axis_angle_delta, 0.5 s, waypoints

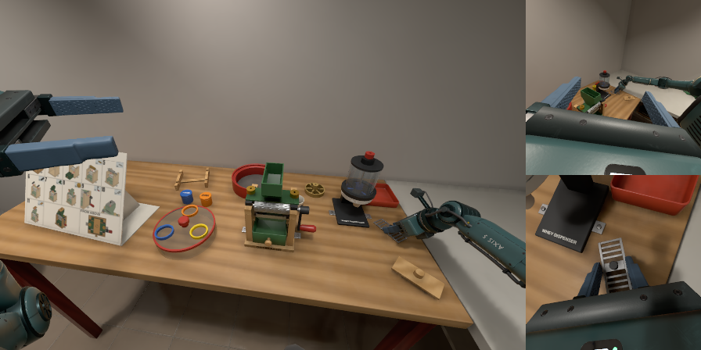R 648 -367 900, 50 29 -82, 53 -85 2, 42. L 327 233 1353, 55 -83 -7, -83 -54 -12, 110. Base. Camera 117 12 1435, 82 11 -55, 14 -99 0

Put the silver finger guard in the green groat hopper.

right position: 0.0 0.0 -0.3; rotation: -0.61 0.79 0.00 0.2; gripper: 0.0
left position: 0.1 0.0 0.0; rotation: -0.08 0.97 -0.23 0.1
base: 0.0 0.0 0.0
